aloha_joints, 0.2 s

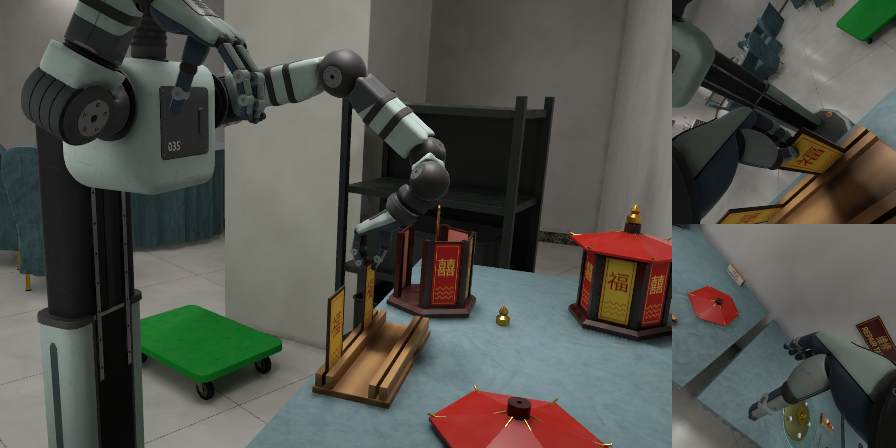R joints 157 -14 -68 113 -65 -22 -8, 428 -366 459, 0 0 -100, 100 0 0, 81, tips 13 -10 103, 18 89 104, 3 90 105, -11 90 102. L joints 108 -8 -8 66 -58 -76 -124, 448 138 159, -5 -1 -100, 100 2 -5, 0, tips 12 -32 104, 17 -45 105, 3 -45 105, -11 -44 103. Torso joints 836. Base. Camera 783 -920 487, -35 91 -22, 93 37 4
[1.892, -0.140, -0.143, 1.158, -1.018, -1.321, -2.171, 0.00, 0.012, -0.032, 0.104, 0.017, -0.045, 0.105, 0.003, -0.045, 0.105, -0.011, -0.044, 0.103, 2.746, -0.246, -1.182, 1.968, -1.143, -0.377, -0.132, 1.00, 0.013, -0.010, 0.103, 0.018, 0.089, 0.104, 0.003, 0.090, 0.105, -0.011, 0.090, 0.102, 0.836, 0.000, 0.000, 0.000]

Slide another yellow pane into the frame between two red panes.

[1.991, -0.099, -0.084, 1.231, -0.952, -1.373, -2.196, 0.00, 0.014, -0.043, 0.101, 0.017, -0.041, 0.104, 0.003, -0.044, 0.104, -0.010, -0.041, 0.102, 2.749, -0.248, -1.183, 1.969, -1.144, -0.379, -0.132, 1.00, 0.013, -0.010, 0.103, 0.018, 0.089, 0.104, 0.003, 0.090, 0.105, -0.011, 0.090, 0.102, 0.835, 0.000, 0.000, 0.000]
